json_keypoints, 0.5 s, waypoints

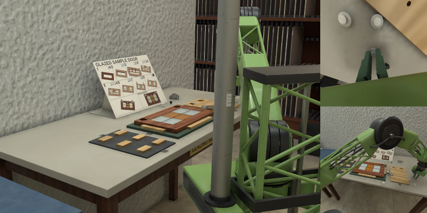R 1015 -316 -1, 0 0 -100, -2 100 0, 12. Base. Camera -910 575 497, 94 -23 -25, -24 -97 0
{"arm": {"points": [1015.2, -316.7, 118.6, 1015.3, -332.4, -1.4, 1014.8, -300.4, -1.4]}, "base": [0.0, 0.0, 0.000]}

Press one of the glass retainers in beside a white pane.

{"arm": {"points": [947.2, -185.7, 157.7, 947.3, -195.5, 37.7, 947.0, -175.5, 37.7]}, "base": [0.2, -0.1, 0.000]}
